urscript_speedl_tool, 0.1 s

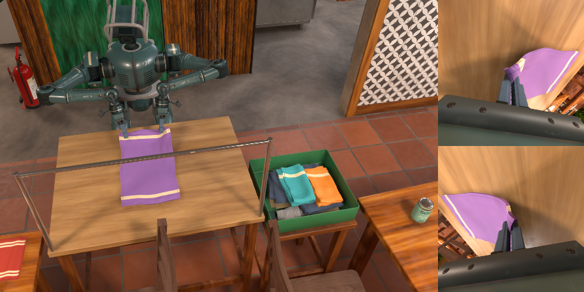R -438 1364 1491, 27 86 -44, -19 49 85, 5. L -267 1362 1530, -6 87 -50, 18 -48 -86, 4. Base. Camera 2242, 1 69 72, 100 -1 0

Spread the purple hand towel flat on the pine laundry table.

speedl(in_tool([0.008, 0.173, 0.059, -0.34, -0.03, 0.07]), a=5) # right
rq_move(255) # right
speedl(in_tool([0.006, -0.177, 0.056, 0.32, 0.00, -0.05]), a=5) # left
rq_move(251) # left
set_base([0.000, 0.000, 0.00])
